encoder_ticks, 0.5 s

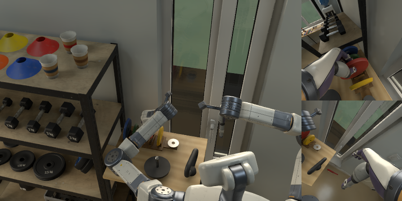R joints 118 11 -73 100 -97 106 -94, 450 51 390, 0 0 -100, 100 0 0, 96, tips 15 -12 123, 21 106 124, 4 106 125, -13 107 122, -28 104 102. L joints 61 48 -47 96 27 -114 114, 619 406 159, 34 0 -94, -2 -100 0, 5, tips 16 -36 124, 20 -57 126, 4 -56 124, -12 -55 122, -28 -53 109. Torso joints 629. Base. Camera -564 80 1408, 72 20 -67, 24 -97 -3
3387,2172,1218,3182,947,3259,983,96,15,-12,123,21,106,124,4,106,125,-13,107,122,-28,104,102,2742,2593,1518,3139,2352,753,3351,5,16,-36,124,20,-57,126,4,-56,124,-12,-55,122,-28,-53,109,629,0,0,2048

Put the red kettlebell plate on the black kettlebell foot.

3387,2175,1219,3190,948,3260,989,96,15,-12,123,21,106,124,4,106,125,-13,107,122,-28,104,102,2791,2604,1541,3134,2430,724,3361,0,22,-81,98,19,-28,110,5,-47,120,-12,-50,119,-27,-53,109,631,0,0,2048
